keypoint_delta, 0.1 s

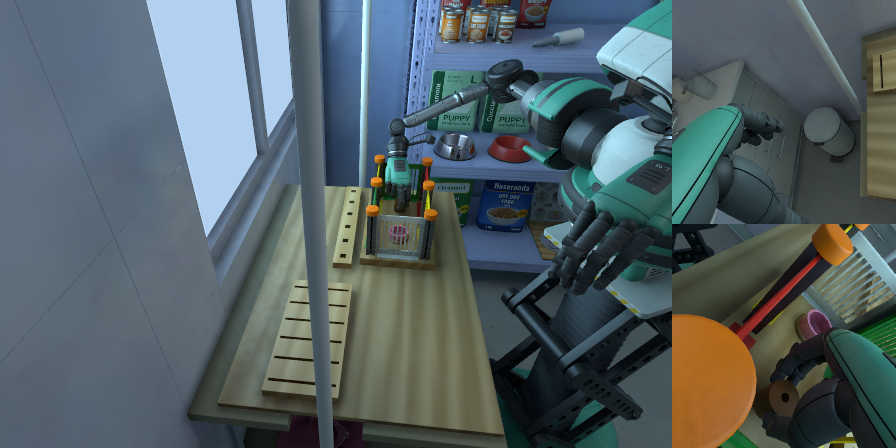R 191 687 1060, -2 100 1, 2 1 -100, 27, tips 15 24 124, 24 65 125, 7 67 125, -10 43 55, -22 42 51. L 316 336 386, 0 100 0, 90 0 44, 96, tips 15 12 123, 21 -106 124, 4 -106 125, -13 -107 122, -28 -104 102. Base. Camera 754, -1 59 81, 100 1 0

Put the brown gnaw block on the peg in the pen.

R500503500501500484500500514t502515496i499492498m500494498r500500500l500500500 B500500500
